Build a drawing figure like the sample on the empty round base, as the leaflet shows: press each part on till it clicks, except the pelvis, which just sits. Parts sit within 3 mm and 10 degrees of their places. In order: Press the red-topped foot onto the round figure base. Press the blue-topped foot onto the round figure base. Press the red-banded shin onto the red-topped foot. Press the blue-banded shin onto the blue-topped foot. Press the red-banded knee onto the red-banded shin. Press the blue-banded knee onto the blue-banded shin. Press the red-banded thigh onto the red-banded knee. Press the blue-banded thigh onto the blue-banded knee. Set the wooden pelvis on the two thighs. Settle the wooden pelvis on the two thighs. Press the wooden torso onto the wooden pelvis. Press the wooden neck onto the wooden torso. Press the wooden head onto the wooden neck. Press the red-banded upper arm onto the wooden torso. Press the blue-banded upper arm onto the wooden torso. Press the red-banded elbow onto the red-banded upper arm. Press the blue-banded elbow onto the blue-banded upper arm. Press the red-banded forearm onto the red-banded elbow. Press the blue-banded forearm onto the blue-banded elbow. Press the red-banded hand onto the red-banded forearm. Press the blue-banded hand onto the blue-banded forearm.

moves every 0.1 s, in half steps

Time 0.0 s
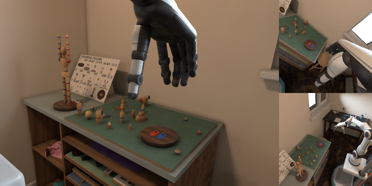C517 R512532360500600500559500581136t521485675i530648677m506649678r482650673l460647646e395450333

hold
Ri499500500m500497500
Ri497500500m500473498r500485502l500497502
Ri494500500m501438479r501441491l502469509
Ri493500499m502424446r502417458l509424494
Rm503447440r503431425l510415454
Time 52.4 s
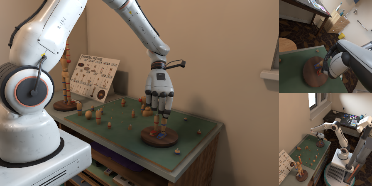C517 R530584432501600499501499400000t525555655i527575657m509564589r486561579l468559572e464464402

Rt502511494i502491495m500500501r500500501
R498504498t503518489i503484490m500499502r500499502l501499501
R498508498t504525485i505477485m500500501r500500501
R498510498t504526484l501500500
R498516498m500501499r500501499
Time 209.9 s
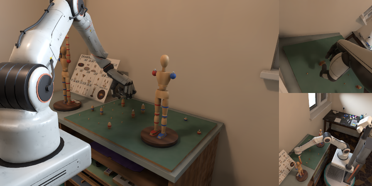C517 R481598526500600500599500488014t525542655i524591656m509562605r486557594l470555585e437482435

R501532496
R500522498
R500512498
hold
hold
Rt500504500i500497500
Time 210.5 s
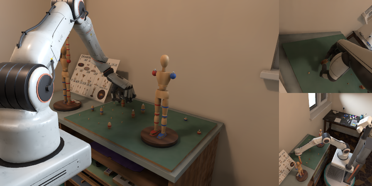C517 R481604526500600500599500488013t525542655i524591657m509562605r486557594l470555585e438485437

Rt500506500i501495500
Ri501495500
Ri501495500
Rt500502500i500495500
Ri500495500
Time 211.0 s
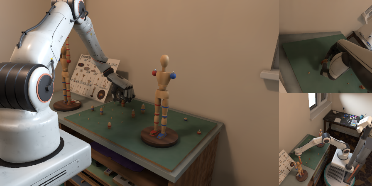C517 R481604526500600500599500488004t525548655i525584657m509562605r486557594l470555585e438485437

Rt500499499i500499499
Rt500502498i500497498m500500498r500500498l500501498
Rt500505497i501495497m500499495r500500496l501500496
Rt501506497i501494497r500500496l501500496
Rt501507498i501493498m500500495r500500496l501501496
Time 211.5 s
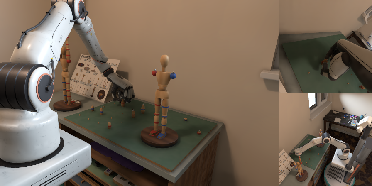C517 R481604526500600500599500488002t524548653i526582656m509561600r486557590l470556581e438485437

R500492498i501494498m500500495r500500496l501501496
R500486498t501507498r500500496
R500476498i501494497m500500496r500501496l500501497
R501470496m500500496r500501496l500501497
R501468496
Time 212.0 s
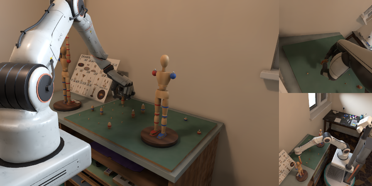C517 R481599525500600500599500488002t524548654i526582656m509561593r486558584l470558575e437483435

R500472498m500501497r499501496l500501497
R500482498
Rm500502498r499502498
Rm500502498r500502499l500501499
hold
R500494498r500502499
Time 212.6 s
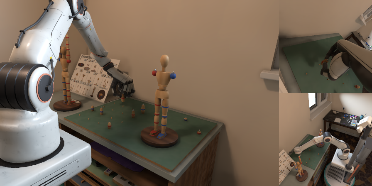C517 R481596525500600500599500488003t524548654i526582656m509564589r486560580l469559572e437482434

R503476494500504500500
R507454485500512500500
R517438462500522500500
R526432442500530500500
R533432426500536500500
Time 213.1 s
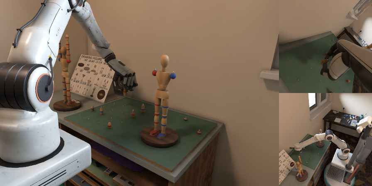C517 R486582516500600501595500469004t524548654i526582656m509564589r486561580l469559572e438476429

R534434420498536500500
R534436420498536500500
R536434419498538500500
R536436419496538499500
R536434419496536499500
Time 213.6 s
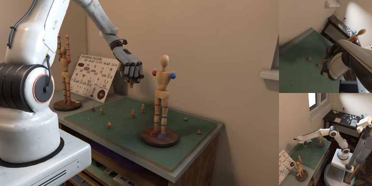C517 R495564495501600502579500439003t524548654i526582656m509564589r486561580l469559572e441466416

R536436419496536501500
R536436419496538501500
R536436419496538499500
R534434419496538499500
R534436419496536499500
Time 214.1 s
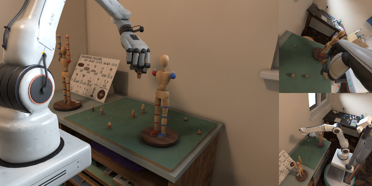C517 R504547473501600501553500415003t524548654i526582656m509564589r486561580l469559572e444460405

R536436421496536499500
R536436419496538501500
R536436419496538501500
R536436419496538499500
R536440419496536499500
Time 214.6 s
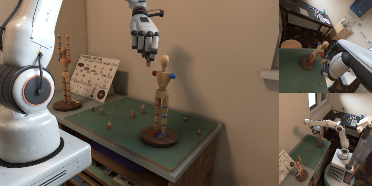C517 R513529451501600500521500402003t524548654i526582656m509564589r486561580l469559572e447456395

R533454424496534501500
R529474434496532501500
R519504459496520499500
R507526485
R498524498
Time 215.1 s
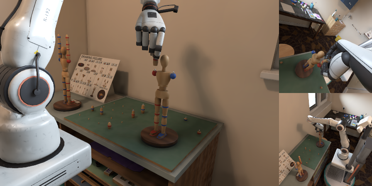C517 R518527440500600499503499400003t524548654i526582656m509564589r486561580l469559572e449455392

R498508498
hold
hold
R502500500498500502500
R502502500
R502504500
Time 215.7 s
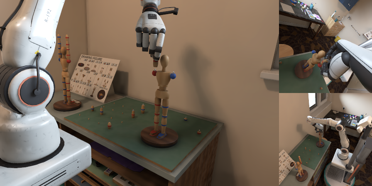C517 R518529440500600497503497400003t524548654i526582656m509564589r486561580l469559572e450456393

R500504498
R500504498
R498506498
R498508498
R498506498
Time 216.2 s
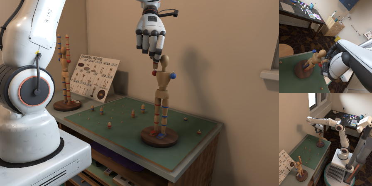C517 R518530440500600497503497400003t524548654i526582656m509564589r486561580l469559572e450456393

R500502498
hold
hold
R496500499495500493500t503510496i502491496m500500501
R494500501492500488500t503518492i503484491m500499502r500499501l501499502
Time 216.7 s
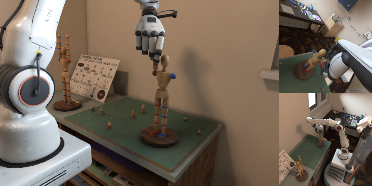C517 R518531440503600495503495400003t524548654i526582656m509564590r486561580l469559572e450456394

R496504501493500491500t504525488i504478487l501499501
R498508498t504525487i505477486m500500499r499500500
R501510496t505526487i505476486l500501499
R500512498r500501499
R500516498r500501499
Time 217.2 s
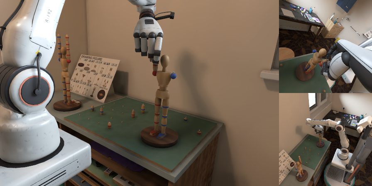C517 R518533441506600493503493400003t524549654i526582657m509564589r486561580l469560573e450456394

R498518498
R501518496t503525487i505475485
hold
hold
hold
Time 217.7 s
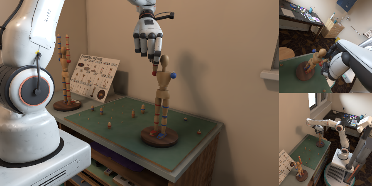C517 R518533441506600494502493400003t524549654i526583656m509564589r486561580l469560572e449456394

R503512496501500504500t503519492i503481490
R503506496503500509500t501507497i501493497
R505504495505500509500t500499500i499500500
R505502495505500509500t500498500i499501500
R503500496t500498500i499503500
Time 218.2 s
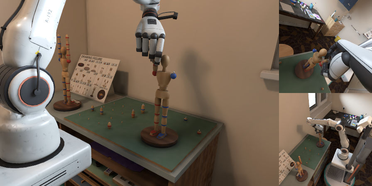C517 R519533440500600497503497400005t524547654i526584657m509564589r486561580l469560572e450456394

R500498498t500498500i500503500
Rt500494501i499507500m500499502r500499502l500499502
Rm500499508r500500505l500500504
Rt501497501i499504500m500499508r500497508l500498505
R500494498m500500509r500499504l501497508
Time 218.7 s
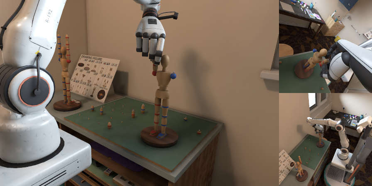C517 R518533440500600497503497400014t524541655i525591657m509562597r486559586l468558577e451456394

R498476498m499500508r500496506
R498454500m499500507r500498505l502498504
R498436514502494500500l501500502
R497436532500486500500r500500503l501500502
R491466563500478500500r500501502
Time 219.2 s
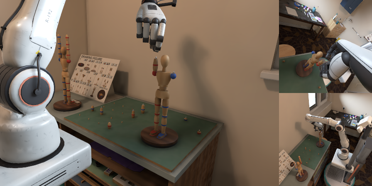C517 R518519445500600497510497401014t525542655i525591657m508562605r486557593l470556584e450456394

R487506589500474500500
R485524601500470500500
R485524601502470500500
R485522601504470501500
R485524601504468499500
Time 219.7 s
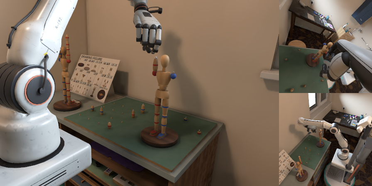C517 R515525473500600497536497407014t525542655i525591657m508562605r486557593l470556584e452464410

R485526601504468499500
R485530599504468499500
R487544591504468501500
R489560579504470501500
R491578563506470499500
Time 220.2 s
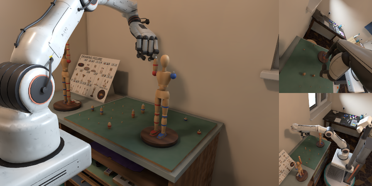C517 R512538497500600497561497421014t525542655i525591657m508562605r486557593l470556584e452475425

R493588543506468499500
R496596524506468499500
R498602510506470501500
R498604502506470501500
R498604500504470501500
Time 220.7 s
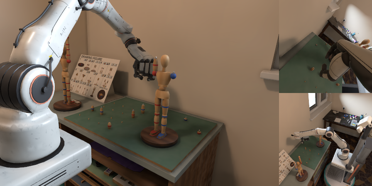C517 R511566503500600498581499442014t525542655i525591657m508562605r486557593l470556584e449474424

R498602498504470501500
R498604498504470501500
R499598496504470499500
R499592496504474499500
R498570498504484501500
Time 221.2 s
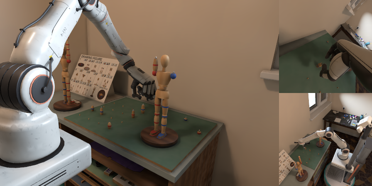C517 R511592503500600499594500465014t525542655i525591657m508562605r486557593l470556584e450475425

R498548498
R499524496502498500500
R499508496
hold
hold
